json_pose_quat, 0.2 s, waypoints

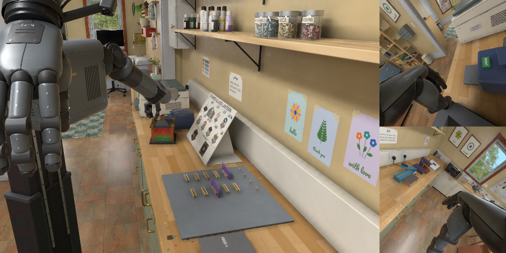R 478 -499 530, -1 0 -100, 50 -87 0, 96, tips 17 -13 122, 29 106 123, 6 107 125, -18 107 121. L -43 825 125, 0 2 -100, 96 -28 -1, 20, tips 22 -31 123, 25 -68 124, 6 -68 124, -13 -41 66. Base. Camera 740 -762 660, -31 89 -32, 94 33 0
{"right": {"position": [0.478, -0.499, 0.530], "rotation": [0.001, -0.966, -0.259, 0.005], "gripper": 0.096, "thumb": [0.017, -0.013, 0.122], "index": [0.029, 0.106, 0.123], "middle": [0.006, 0.107, 0.125], "ring": [-0.018, 0.107, 0.121]}, "left": {"position": [-0.043, 0.825, 0.125], "rotation": [0.009, -0.800, -0.599, -0.004], "gripper": 0.020, "thumb": [0.022, -0.031, 0.123], "index": [0.025, -0.068, 0.124], "middle": [0.006, -0.068, 0.124], "ring": [-0.013, -0.041, 0.066]}, "base": [0.000, 0.000, 0.000]}

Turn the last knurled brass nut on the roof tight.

{"right": {"position": [0.478, -0.500, 0.530], "rotation": [0.002, -0.966, -0.259, 0.005]}, "left": {"position": [-0.045, 0.808, 0.123], "rotation": [0.005, -0.801, -0.599, -0.003], "gripper": 0.031, "thumb": [0.014, -0.020, 0.124], "index": [0.025, -0.067, 0.124], "middle": [0.006, -0.067, 0.124]}, "base": [0.000, 0.000, -0.001]}
